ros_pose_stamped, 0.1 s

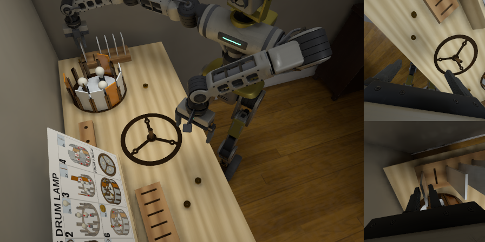R 246 -739 121, 1 0 -100, -79 61 0, 22. L 441 49 247, 0 0 -100, 0 -100 0, 110. Base. Camera 874 255 969, -50 -29 -81, -55 84 4
right_pose: {position: {x: 0.2459, y: -0.7393, z: 0.1214}, orientation: {x: -0.442, y: 0.897, z: 0.000, w: 0.003}}
right_gripper: {position: 0.0215}
left_pose: {position: {x: 0.4407, y: 0.0495, z: 0.2473}, orientation: {x: 1.000, y: 0.000, z: 0.000, w: 0.000}}
left_gripper: {position: 0.1100}
base: {forward: 0.0000, left: 0.0000, turn_left: 0.000}

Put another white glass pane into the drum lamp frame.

right_pose: {position: {x: 0.2459, y: -0.7392, z: 0.1216}, orientation: {x: -0.442, y: 0.897, z: 0.000, w: -0.002}}
right_gripper: {position: 0.0000}
base: {forward: -0.0003, left: -0.0001, turn_left: 0.000}
